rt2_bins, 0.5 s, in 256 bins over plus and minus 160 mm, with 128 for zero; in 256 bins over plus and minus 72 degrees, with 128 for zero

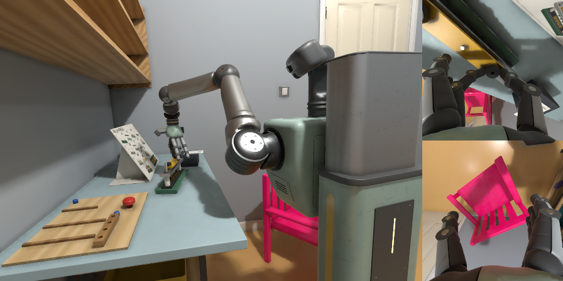R 485 -430 134, 0 0 -100, 0 100 0, 126, tips 0 -75 145, 23 74 147, 0 74 147, -23 74 147. L 541 399 119, 0 0 -100, 95 32 0, 24, tips 0 22 145, 23 -79 145, 0 -20 146, -23 -85 142. Base. Camera -491 492 338, 95 -26 -15, -27 -96 -6

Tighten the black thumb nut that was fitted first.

0 128 128 128 128 128 128 0 128 128 128 128 128 128 128 128 128 128 128 128 128 128 129 128 128 216 202 128 130 128 128 117 122 128 127 128 128 120 123 128 128 128
